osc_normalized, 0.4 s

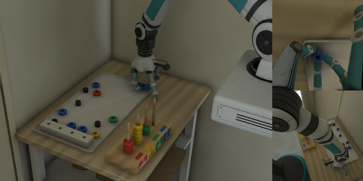R 569 -217 20, 0 0 -100, 82 57 0, 26, tips 0 -20 145, 104 -34 137, 13 17 146, -13 18 145, -104 -34 137. Base. Camera -53 1099 915, 38 -76 -53, -89 -46 3

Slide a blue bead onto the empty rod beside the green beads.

[-0.166, 0.260, 0.279, 0.006, -0.007, -0.280, 0.85, 0.000, 0.000, 0.000, -0.042, 0.016, 0.023, 0.000, 0.000, 0.000, 0.000, 0.000, 0.000, 0.053, 0.015, 0.028, 0.000, 0.000, 0.000]
